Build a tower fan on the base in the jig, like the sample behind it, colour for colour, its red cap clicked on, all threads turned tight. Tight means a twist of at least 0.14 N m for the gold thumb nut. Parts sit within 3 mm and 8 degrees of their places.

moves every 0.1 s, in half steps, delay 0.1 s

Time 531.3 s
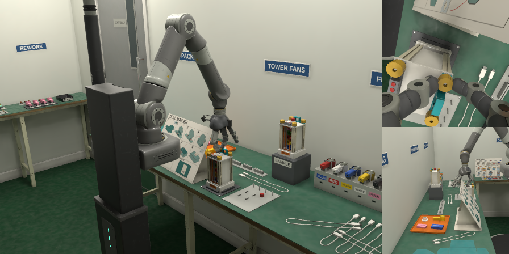C518 R529671697500600500558500581016t500479676i530613666m500518678r470613666e488521657

Ri500492505r500492505
Ri500492505r500492505
R500498500t500508497i500492505r500492504
R500496500
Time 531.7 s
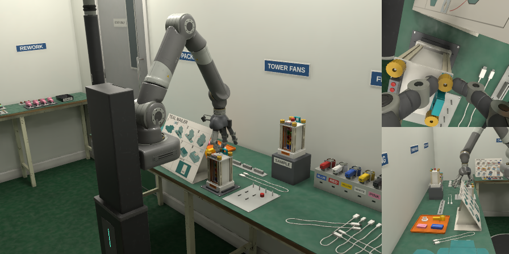C518 R529671697500600500558500581016t500479676i530603672m500518678r470603672e488521657

Ri500497501r500496502
R500498500i500499500r500496502
hold
Ri500498501
hold
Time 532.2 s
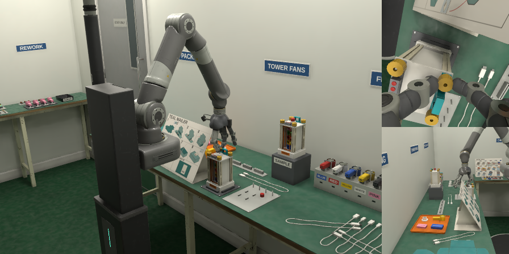C518 R529670697500600500558500581016t500479675i530598675m500518678r470595676e487521657

hold
R500494500
R500488500
R500486500
R500488500
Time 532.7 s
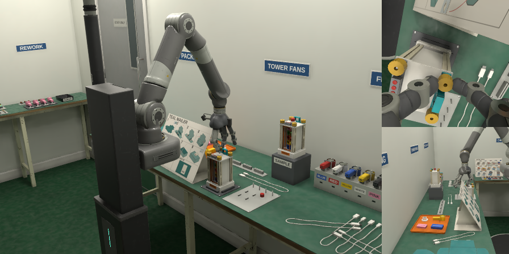C518 R529669697500600500558500581016t500479675i530596676m500518678r470595677e487520656

R500492500
hold
hold
hold
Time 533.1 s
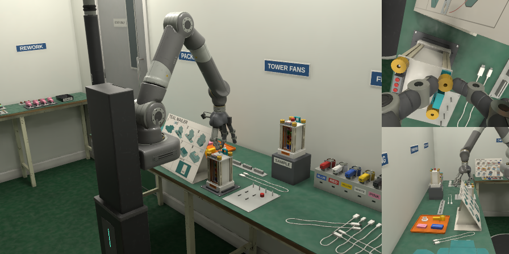C518 R529667697500600500558500581016t500479675i530596676m500518678r470595677e486519655

R500502500
R500504500
R500506500
R500508500
R501508498
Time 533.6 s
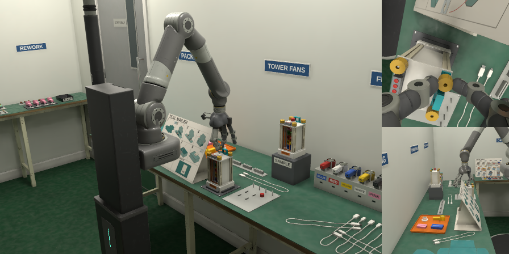C518 R529668697500600500558500581016t500479675i530596676m500518678r470595677e486520656

R501508498
R500508500
R500508500
R500506500
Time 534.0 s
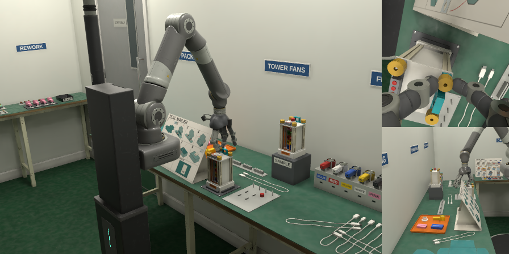C518 R529670697500600500558500581016t500479675i530596676m500518678r470595677e487521657

hold
hold
hold
R500484500
R500470500
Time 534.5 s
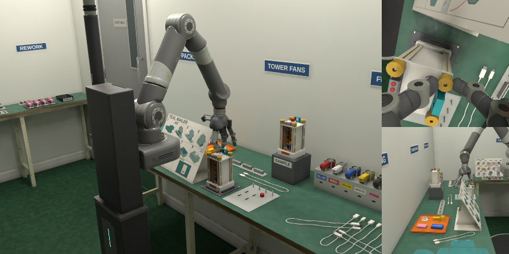C518 R529671697500600500558500581016t500479675i530596676m500518678r470595677e488521657

R500460500
R501456496500506500500
R510456482500526500500
R519462464500548500500
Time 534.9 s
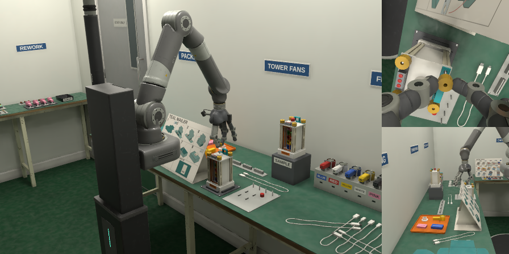C518 R529663696500600500560500580016t500479675i530596676m500518678r470595677e484517653

R525478452500562500500
R529498447499568502500
R532512443499570502500
R533518440498570499500
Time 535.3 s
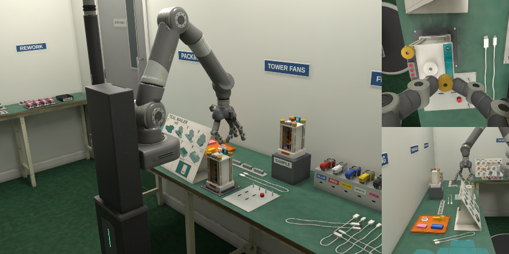C518 R534658687500600501588500547016t500479675i530596676m500518678r470595677e481515648

R534524431498570499500
R539530424500570500500
R544534420500572500500
R545534418498572499500e533520514
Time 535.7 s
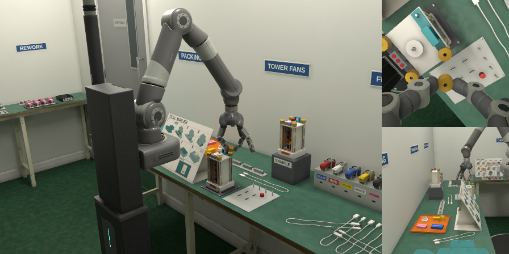C518 R541662674500600500600500501016t500479675i530596676m500518678r470595677e485516648

R543534419499570497500
R543534419499570497500
R543536418500570500500
R543536418500570500500
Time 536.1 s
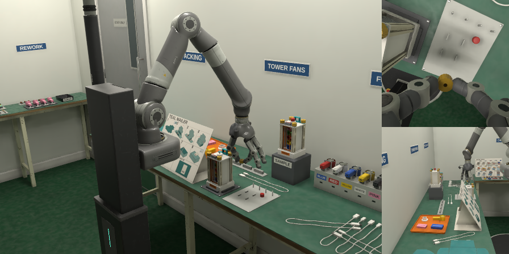C518 R552671654500600500581500442016t500479675i530596676m500518678r470595677e494521650

R543534418499572497500
R543534419499572497500
R542536421500570500500
R541538423500570500500
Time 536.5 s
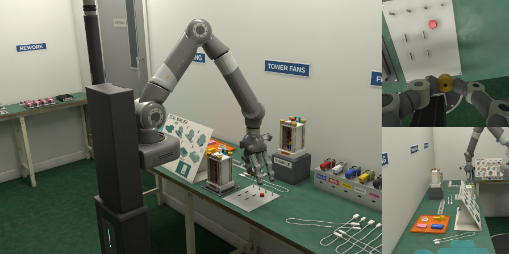C518 R561679635500600500538500408016t500479675i530596676m500518678r470595677e507529650

R537538430499570497500
R532538437499570497500
R530542445498570499500
R528550450500570500500
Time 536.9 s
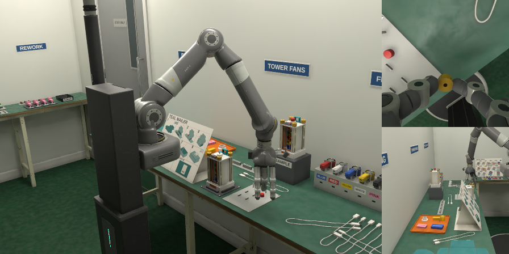C518 R570687620499600500484500401016t500479675i530596676m500518678r470595677e519539649

R525564453501570498500
R521576457499568497500
R514574473498556499500
R506564489498538499500
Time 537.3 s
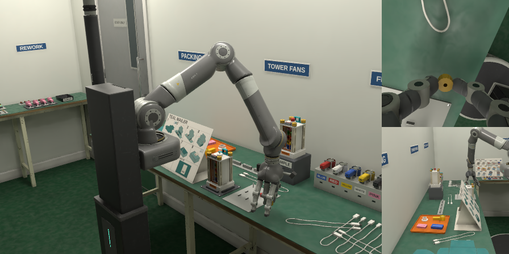C518 R575699610499600500440500420016t500479675i530596676m500518678r470595677e530555650

R501548498499520497500
R500532500
R500516500
hold
